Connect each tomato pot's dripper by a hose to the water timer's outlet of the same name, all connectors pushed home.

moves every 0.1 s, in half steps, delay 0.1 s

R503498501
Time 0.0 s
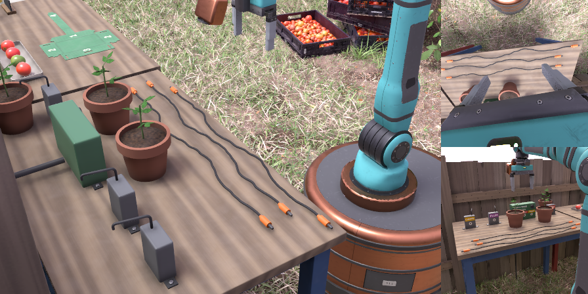C534 R516634561500600500561500420110

R492502506
R473510514499500503500
R449522527497500506500
R425532539492502511500
R407540551490502514500
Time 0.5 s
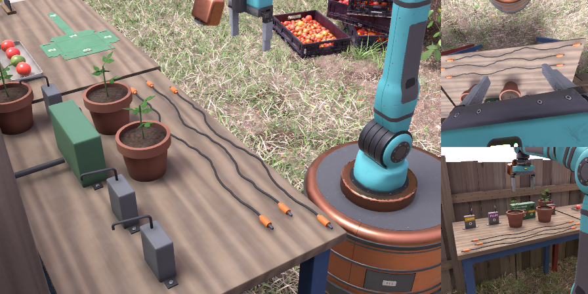C534 R514635562500600500561500420110

R392546561487502518500
R382550568486502521500
R379552574482504523460
R380550576482504525460
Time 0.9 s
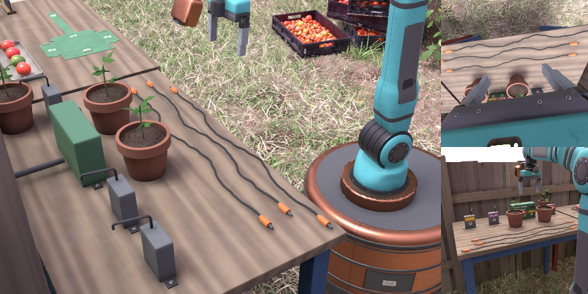C534 R497643571491599493560500420110

R379550579483504527460
R381550580483504527460
R381552580483504527461
R381550580481504528500
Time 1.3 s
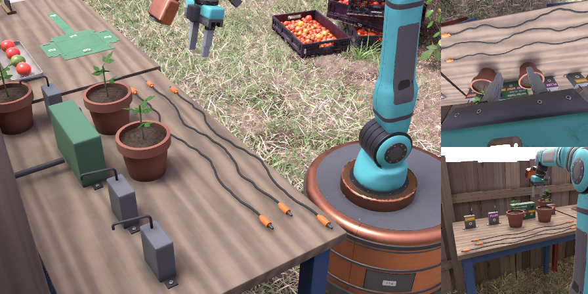C534 R481650581480597485558499419051

R381550578482504530500
R378548577482504530500
R380546576482504530500
R379546574482504530500
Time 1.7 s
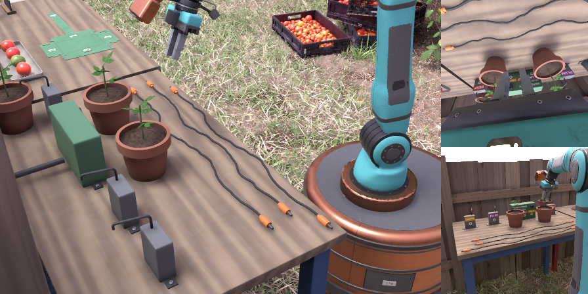C534 R459659594465590475557499418022

R378548573482504530500
R375548567483504532500
R370546563483504532500
R369546555483506532500
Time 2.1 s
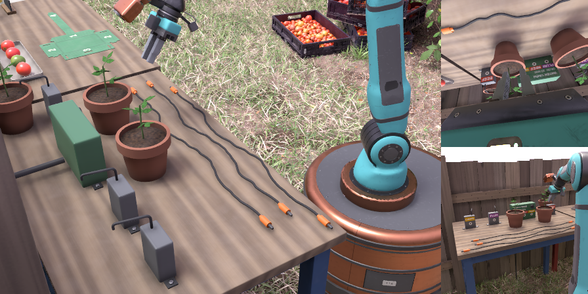C534 R442666604453582468556499417022

R367544547481506533500
R370542536482506530500
R376538522482504530500
R390534505484504526500
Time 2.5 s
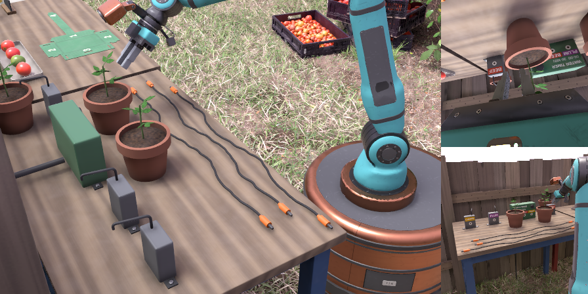C534 R419674613438568461553500415022

R409532491489502522500
R435526480492502515500
R459520474495502512500
R480512479
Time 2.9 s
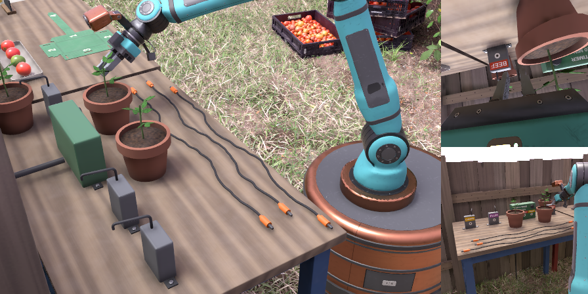C534 R404679614431558457552500415022

R493506486
hold
hold
hold
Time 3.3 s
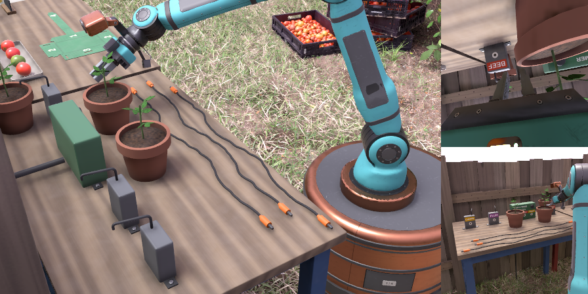C534 R400682611428554457551500414022

hold
hold
hold
R504492500
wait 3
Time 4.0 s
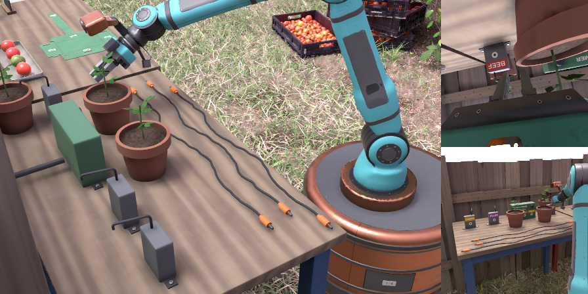C534 R400682611428554457551500414022

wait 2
R506498495
R509500491
R512500489
R511502487
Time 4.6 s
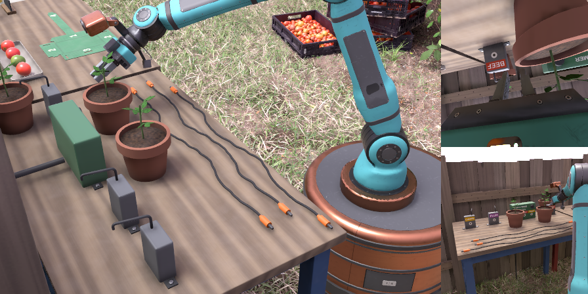C534 R401682610428554457551500414022

R511504490
R510506488
R507508492
R506508495
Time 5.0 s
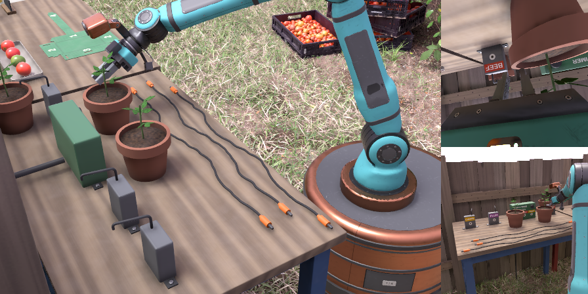C534 R402683608428554457551500414022

R505510497
R504510498
R504512498
R502512499
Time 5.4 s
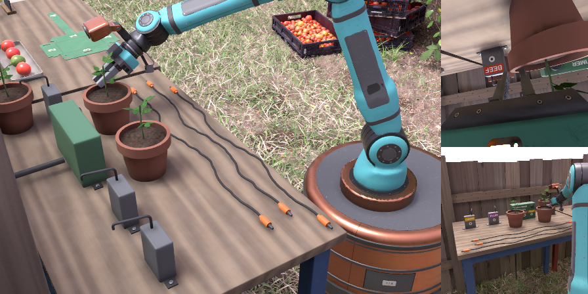C534 R403685608428554457551500414022

R502510499
hold
hold
hold
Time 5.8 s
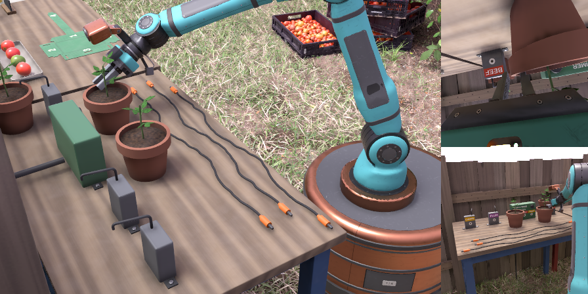C534 R402687608428554457551500414022

R503496501500500500478
hold
hold
hold
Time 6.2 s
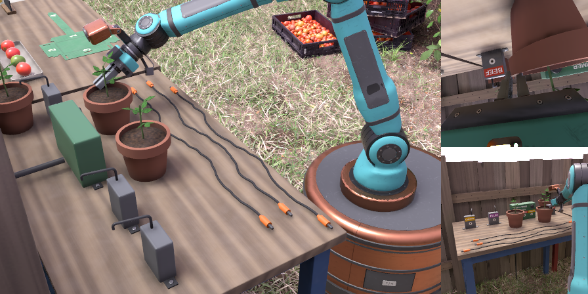C534 R402687608428555457551500414010

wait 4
R503496501
R500494504
R497492511
R489492522
R481492533
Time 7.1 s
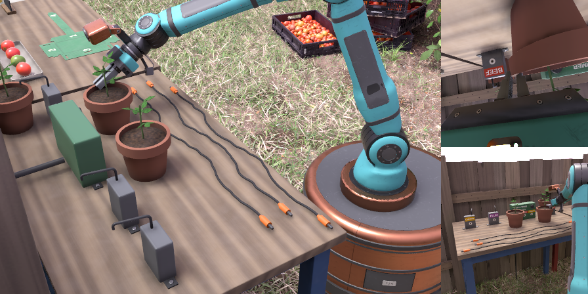C534 R402687608428555457551500414010

R477492539
R478492541
R482494534
R486496525
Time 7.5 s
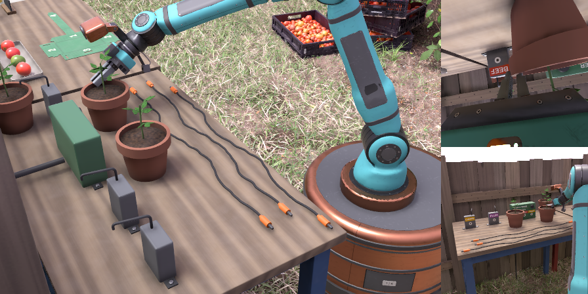C534 R399687613428555457552500414010

R494496514
hold
hold
hold
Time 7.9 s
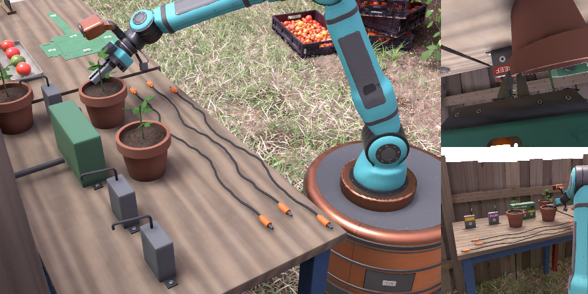C534 R397687616428555457552500414010

R502496499500500500500
hold
hold
R503496501
R503496501500500500511
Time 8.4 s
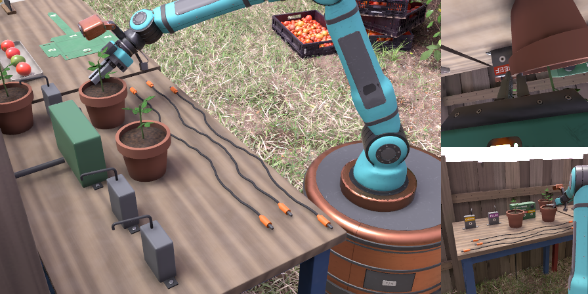C534 R397687616428555457552501414010

hold
hold
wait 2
R501484502498500501500
R500470504
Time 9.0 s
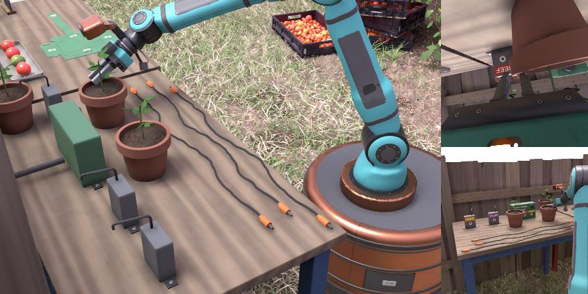C534 R397687616428555457552501414021

R506460520
R515460537
R550472539
R587484529
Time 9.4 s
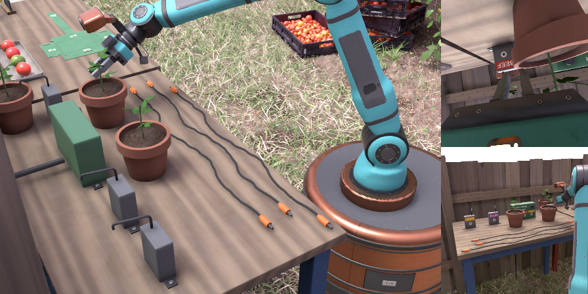C534 R398682619428554457552500414021

R619492499500502500500
R634496471
R630500446
R625502428
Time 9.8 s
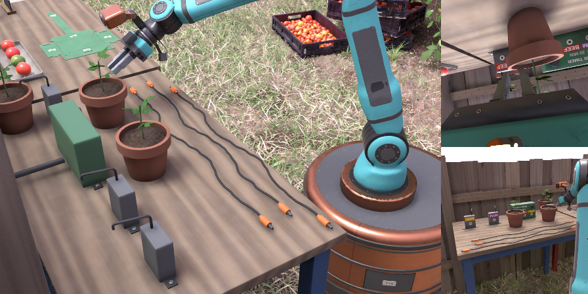C534 R412681621428554457551500414021

R616500415
R611498406
R604494396
R598494393
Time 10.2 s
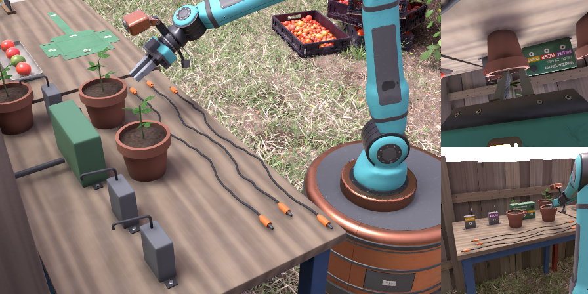C534 R432681607428554457551500414021

R592492387
R586492383
R581492379
R575492375
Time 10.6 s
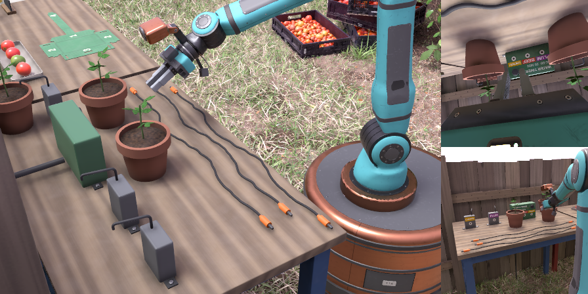C534 R446680589428554458551500414021

R569490372
R563490370
R557488367
R549490364
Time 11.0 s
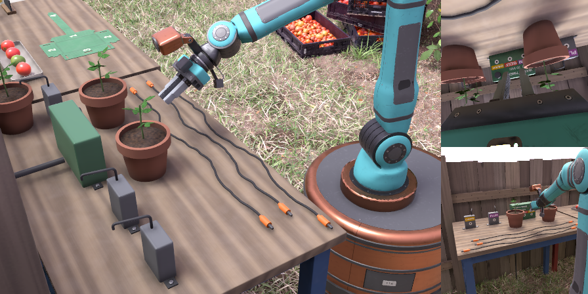C534 R457680570428555458551500414021

R541492362498500501500
R533492359
R521492358
R507492357
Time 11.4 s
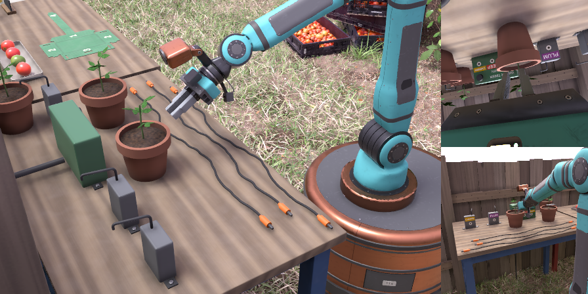C534 R463679548427554458550500414021

R489496366
R475500378
R461504403
R454508429
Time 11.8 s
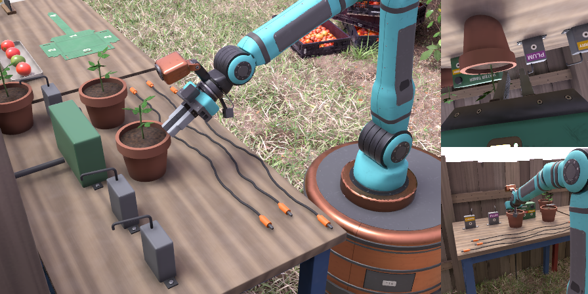C534 R461679528428554458550500414021

R455512458
R463512481
R475508495
hold
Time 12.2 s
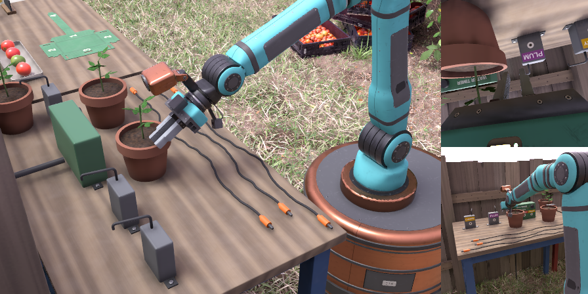C534 R454681520428554457551500414021

R496500502
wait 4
R499498503
R497500506
R494502510
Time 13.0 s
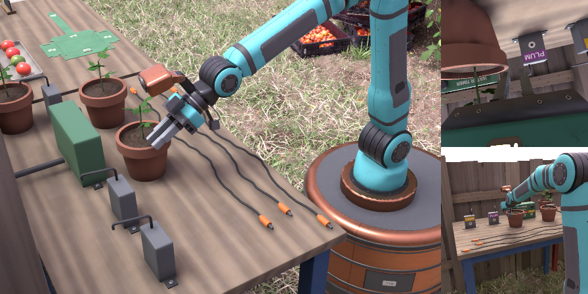C534 R453681520428554457551500414021

R493504513
R495506512
R495508512
R497508508
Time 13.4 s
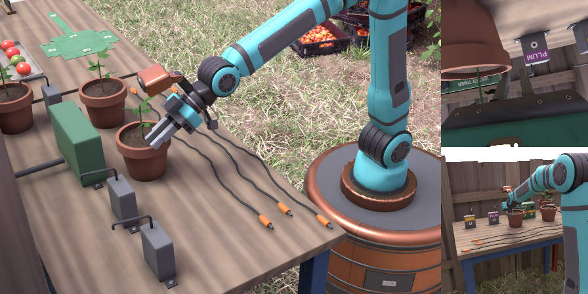C534 R452682522428554457551500414021

R498510505
R499512503
R501514502
R501514502
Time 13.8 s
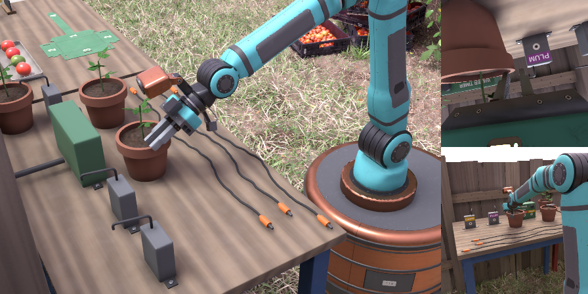C534 R451684523428554457551500414021

R503512501
R503508501
hold
hold
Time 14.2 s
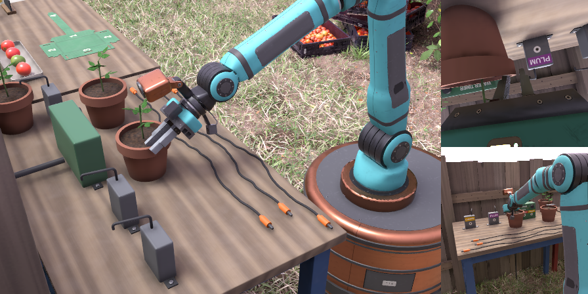C534 R451687523428554457551500414021

R501498502500502500479
hold
hold
hold
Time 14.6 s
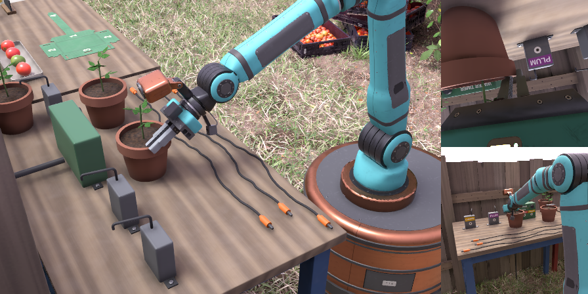C534 R451687523427554458550500413010

hold
hold
R506496495
R510494488
R516494478
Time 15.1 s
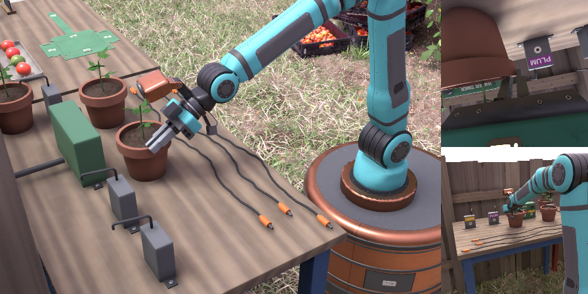C534 R451687523427554458550499413010

R522494468
R527494461
R527494461
R523496466
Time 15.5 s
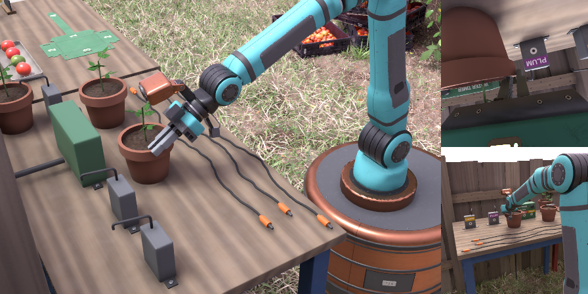C534 R453687520427554458549499413010

R518498475501498502500
hold
R507498492
hold
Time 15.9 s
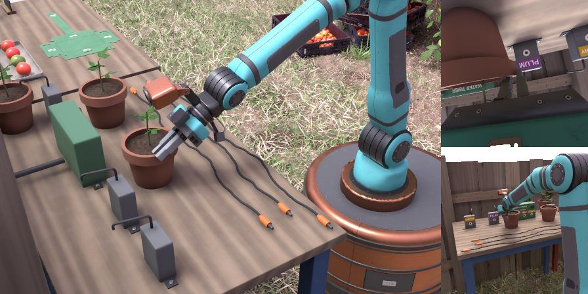C534 R456687515427554458550500413010

hold
hold
R503498501500500500500
hold
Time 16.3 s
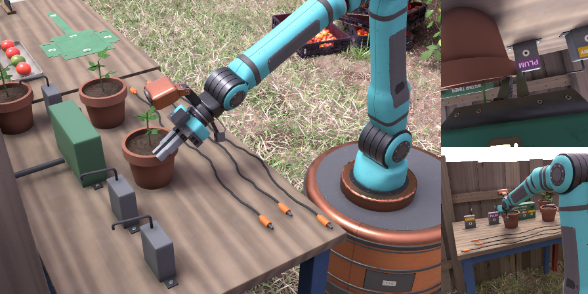C534 R456687515427554458550500413010

hold
hold
R502498499500500500511
hold
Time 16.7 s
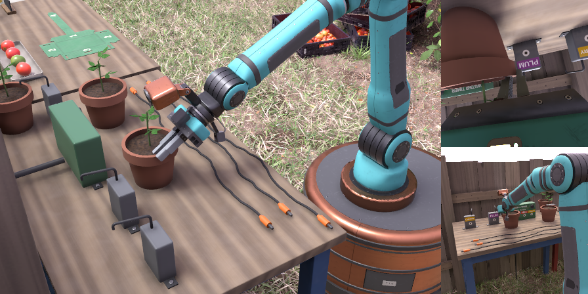C534 R456687515427554458550500413010

hold
hold
R503490501
R504476498
R511464492500498500500
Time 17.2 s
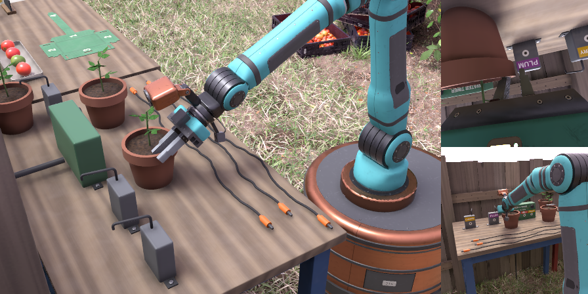C534 R456687515428555458550500414021

R527460479500492500500
R543468471502484499500
R551484469503476496500
R553498472504472495500
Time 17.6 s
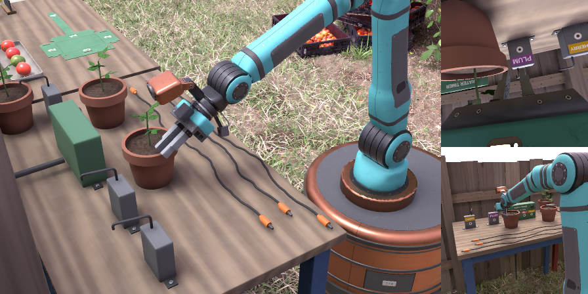C534 R460682512430555455554500416021

R552508475503466494500
R558514472503460494500
R562516468503454494500
R566520466504450495500
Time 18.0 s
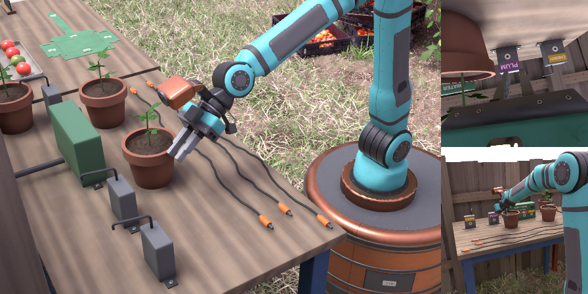C534 R468683508440558445568500427021

R567520465506448495509
R567522465506448495500
R568522467506448495500
R567522468506448495500
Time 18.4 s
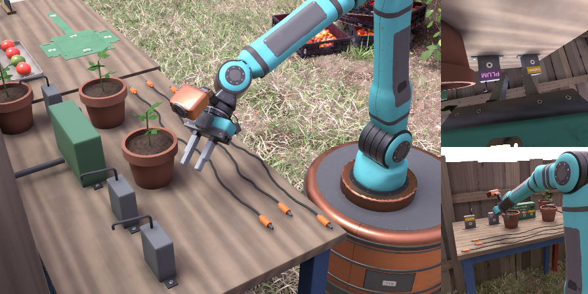C534 R478687502459562433585500447030

R566524470507448496500
R567522472509448495500
R568522474509448495500
R568522474510448497500
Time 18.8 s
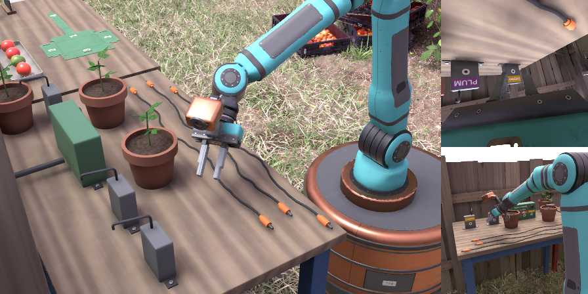C534 R487690498476565428595500469030

R567520477508448498500
R566520475509448500500
R567520477508448498500
R565520477511448499500
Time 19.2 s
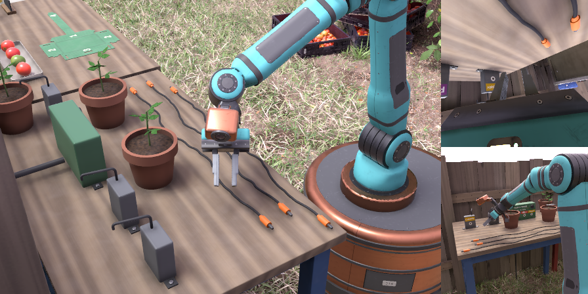C534 R498694493500569427600501500030

R566520479509448500500
R566520479510448502500
R565522477510450502500
R561524479510452502500
